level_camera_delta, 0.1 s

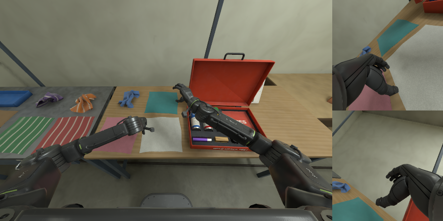R 56 412 481, -50 61 62, -18 -77 61, 60, tips 13 3 105, 18 75 106, 3 76 105, -11 76 102, -23 77 91. L -131 577 360, 0 100 0, 2 0 -100, 52, tips 13 -7 105, 18 -72 105, 3 -72 105, -10 -72 102, -23 -73 92. Base. Head 0 49. Camera 641, 0 75 66, 100 0 0

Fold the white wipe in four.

R513576481461531489501t500500500i499500500m501499500r500500500l500500500 L500500500500500500501t500500500i500500500m500500500r500500500 B500500500 E501500
